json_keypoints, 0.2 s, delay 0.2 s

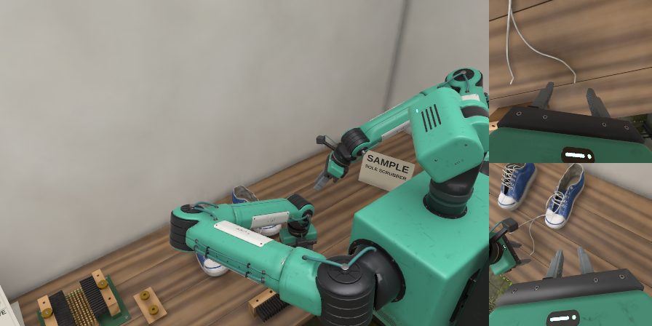R 535 -157 195, 35 35 -87, 64 -77 -5, 29. L 424 30 45, -7 3 -100, -41 -91 0, 67. Base. Camera -200 650 1073, 67 -46 -59, -58 -81 -3
{"right": {"points": [492.5, -198.5, 299.9, 519.1, -138.2, 196.7, 550.1, -175.6, 194.3]}, "left": {"points": [432.3, 25.9, 164.9, 406.1, -10.2, 45.3, 441.4, 69.4, 45.2]}, "base": [0.0, 0.0, 0.000]}

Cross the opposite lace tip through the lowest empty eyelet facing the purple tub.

{"right": {"points": [501.9, -244.2, 311.8, 525.9, -180.0, 210.4, 562.7, -212.0, 210.6]}, "left": {"points": [427.5, 19.1, 153.5, 400.6, -16.9, 34.0, 434.7, 63.2, 34.0]}}
